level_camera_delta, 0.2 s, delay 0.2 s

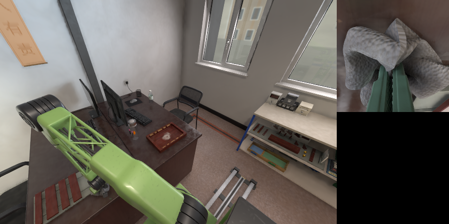R -492 977 425, -33 92 21, -52 1 -85, 4. Base. Camera 979, 0 58 82, 100 0 0

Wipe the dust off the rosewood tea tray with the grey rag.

R518506552499500499496 B500500500
